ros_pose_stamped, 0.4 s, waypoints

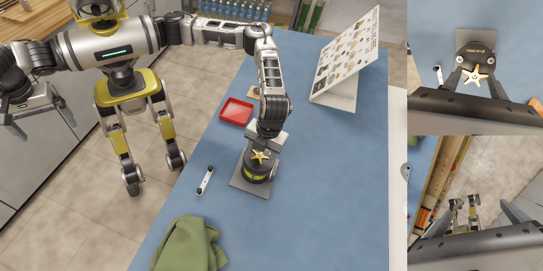R 344 -211 309, 0 0 -100, 0 -100 0, 110. L 528 332 138, 0 0 -100, 83 56 0, 58. Base. Camera 862 25 793, -57 21 -79, 36 93 -2
right_pose: {position: {x: 0.3438, y: -0.2112, z: 0.3089}, orientation: {x: -1.000, y: 0.000, z: 0.000, w: 0.000}}
right_gripper: {position: 0.1100}
left_pose: {position: {x: 0.5278, y: 0.3321, z: 0.1380}, orientation: {x: 0.467, y: 0.885, z: -0.001, w: 0.001}}
left_gripper: {position: 0.0579}
base: {forward: 0.0000, left: 0.0000, turn_left: 0.000}

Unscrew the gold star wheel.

right_pose: {position: {x: 0.3437, y: -0.2111, z: 0.3089}, orientation: {x: -1.000, y: 0.000, z: 0.000, w: 0.000}}
left_pose: {position: {x: 0.5274, y: 0.3318, z: 0.1380}, orientation: {x: 0.340, y: 0.940, z: -0.001, w: 0.001}}
left_gripper: {position: 0.0544}
base: {forward: 0.0001, left: 0.0000, turn_left: 0.000}
